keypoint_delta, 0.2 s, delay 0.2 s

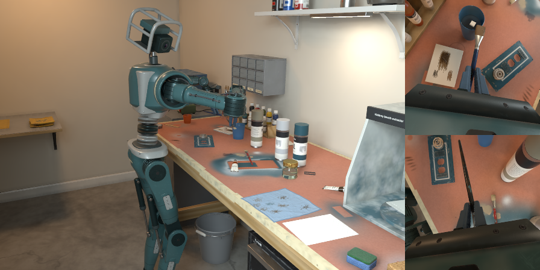R 154 504 1948, -5 89 45, 99 -1 14, 10. L 80 530 2336, 35 86 -38, -73 0 -68, 10. Base. Camera 668, 0 28 96, 100 1 0

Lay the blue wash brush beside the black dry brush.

R500500500505500500496500499 L500500500503500503497500496 B492474500
